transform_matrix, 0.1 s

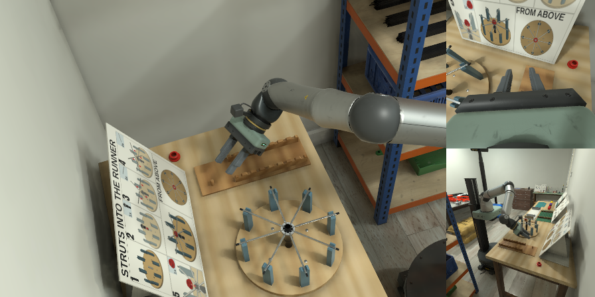R 661 -309 102, 74 26 -62, 33 -94 0, 36. Base. Camera 782 581 1313, -8 -61 -79, -96 27 -11
matrix: 0.588 0.331 0.738 0.661 0.205 -0.944 0.260 -0.309 0.783 -0.002 -0.622 0.102; gripper: 0.036
base: 0.000 0.000 0.000

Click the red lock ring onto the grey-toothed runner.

matrix: 0.592 0.230 0.773 0.689 0.148 -0.973 0.176 -0.352 0.792 0.010 -0.610 0.089
